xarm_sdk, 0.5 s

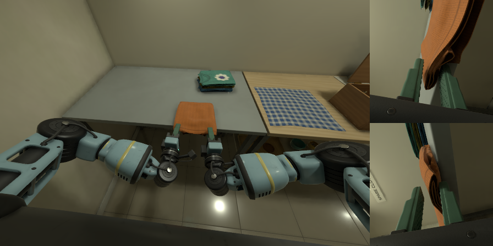R 545 -68 818, 99 7 -7, -7 0 -100, 23. L 551 73 819, 100 -7 -6, -6 -1 -100, 22. Base. Head 6 49. Camera 209 8 1254, 66 7 -75, 10 -99 0
right.set_servo_cartesian([544.5, -67.8, 818.1, -94.1, 0.3, -85.8])
right.set_gripper_position(178)
left.set_servo_cartesian([551.4, 73.1, 818.9, -93.5, -0.8, -93.8])
left.set_gripper_position(173)
base.move(0.0, 0.0, 0.0)
head.move(5.7, 48.8)

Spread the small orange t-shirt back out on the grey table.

right.set_servo_cartesian([540.5, -69.0, 819.6, -94.1, 0.3, -85.9])
left.set_servo_cartesian([547.2, 74.6, 820.1, -93.5, -0.8, -93.7])
base.move(0.2, 0.0, 0.0)
